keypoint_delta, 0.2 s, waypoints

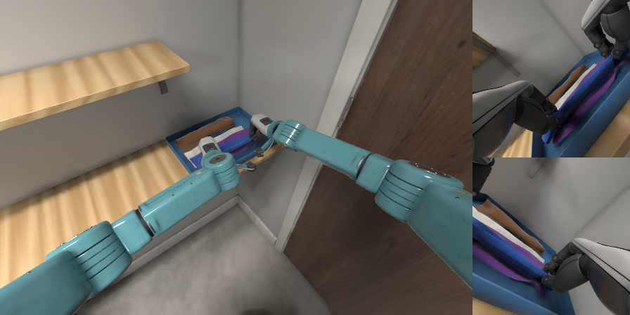R 62 514 577, -17 91 37, -38 -41 83, 0, tips 14 36 124, 24 47 124, 4 48 125. L -88 516 470, -17 91 37, 38 41 -83, 0, tips 16 -37 124, 22 -48 125, 4 -48 124. Base. Camera 562, 0 74 67, 100 0 0

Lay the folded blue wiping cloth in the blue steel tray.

R502508498502502494498498502t503520492i495488495m500495497 L502508498502502494498498502t502480492i497515493m500504498 B500500500
